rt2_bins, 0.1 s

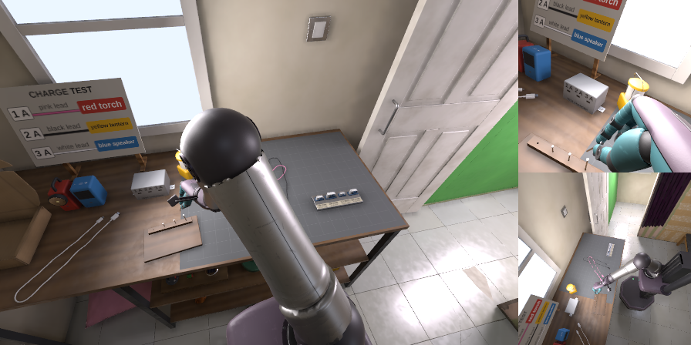R 536 266 145, 10 44 -89, 97 16 18, 0, tips 15 37 124, 16 53 126, 7 44 71, -10 40 64, -21 40 57. Base. Camera 19 135 809, 65 -18 -74, -26 -97 0

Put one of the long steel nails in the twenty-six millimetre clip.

0 128 110 129 136 125 123 255 128 128 128 128 128 128 128 128 128 128 128 128 128 128 128 128 128 128
